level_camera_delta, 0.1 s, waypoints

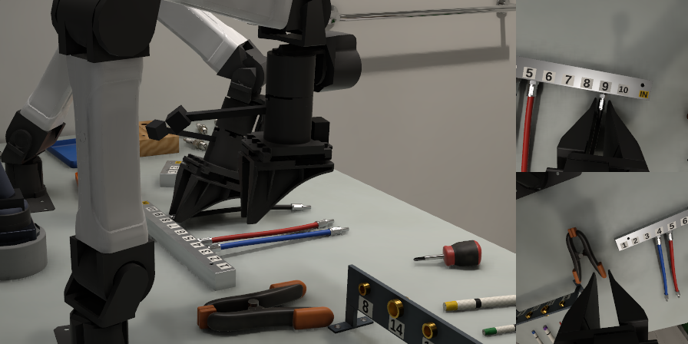R -4 359 984, -2 100 -1, -31 0 95, 21. L -115 456 1237, -32 92 -22, -48 4 88, 19. Camera 1278, 1 30 95, 100 -2 0

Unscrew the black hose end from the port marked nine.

R500500500500499500501 L500502503447499470501
